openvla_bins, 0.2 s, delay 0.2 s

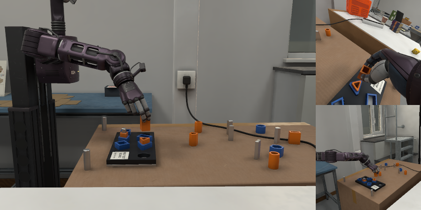R -41 36 853, 33 91 27, 27 18 -95, 21, tips 13 21 104, 20 55 105, 5 55 105, -9 36 47, -19 35 43. Base. Camera 321, 1 -98 -19

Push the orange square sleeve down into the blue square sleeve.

130 128 129 128 128 128 21 128 128 128 128 128 128 128 128 128 128 128 128 128 128 128 128 128 128
